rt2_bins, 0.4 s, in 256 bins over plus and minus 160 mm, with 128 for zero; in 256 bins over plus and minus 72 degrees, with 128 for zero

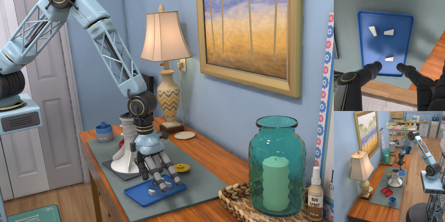R 454 -518 846, 0 0 -100, 15 -99 0, 35, tips 0 -30 176, 30 125 156, 0 28 178, -30 123 159. Camera -22 -1596 1414, 45 85 -26, 87 -49 -8

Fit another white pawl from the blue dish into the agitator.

0 128 129 119 128 128 127 196 128 128 128 128 128 128 128 128 128 128 128 128
